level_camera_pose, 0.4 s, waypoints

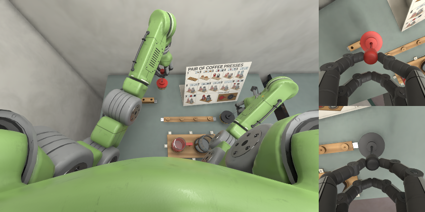R 470 662 257, 0 100 0, 100 0 -8, 17, tips 19 -15 145, 18 18 146, -18 4 141, -18 -5 140. L 10 527 422, 0 100 0, 90 0 -44, 17, tips 19 14 146, 18 -19 146, -18 -5 142, -18 4 142. Base. Head 0 66. Camera 868, 0 92 40, 100 0 0
R618666314500600500600500492017t500500500i500500500m500500500r500500500 L503632356500600500590500456017t500500500i500500500m500500500r500500500 B500500500 E500500

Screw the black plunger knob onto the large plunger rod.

R618665314500600500600500492002t500538474i499447458m500462468r500538469 L503631355500600500590500456003t500464477i497551463m500536472r500464471 B461477500
